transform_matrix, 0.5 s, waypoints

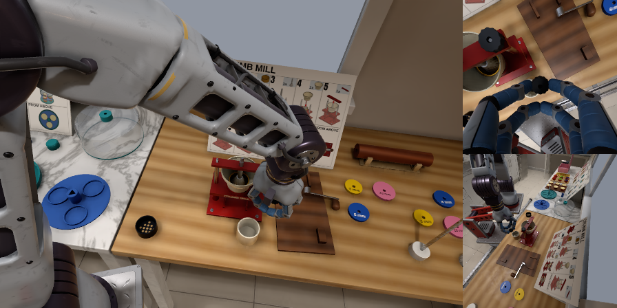R 422 -439 166, 14 -9 -99, -69 -72 -3, 20, tips 18 -17 146, 18 19 146, -18 6 142, -18 -5 142. Base. Camera 126 -239 708, 63 -20 -75, -23 -97 7
matrix: 0.709 -0.692 0.136 0.422 -0.687 -0.721 -0.090 -0.439 0.161 -0.030 -0.987 0.166; gripper: 0.020; thumb: 0.018 -0.017 0.146; index: 0.018 0.019 0.146; middle: -0.018 0.006 0.142; ring: -0.018 -0.005 0.142
base: 0.000 0.000 0.000

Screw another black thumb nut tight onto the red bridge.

matrix: 0.945 0.310 0.100 0.474 0.317 -0.947 -0.059 -0.397 0.077 0.087 -0.993 0.202; gripper: 0.006; thumb: 0.018 0.000 0.138; index: 0.018 -0.006 0.135; middle: -0.018 -0.007 0.136; ring: -0.018 0.007 0.135
base: 0.000 0.000 0.001
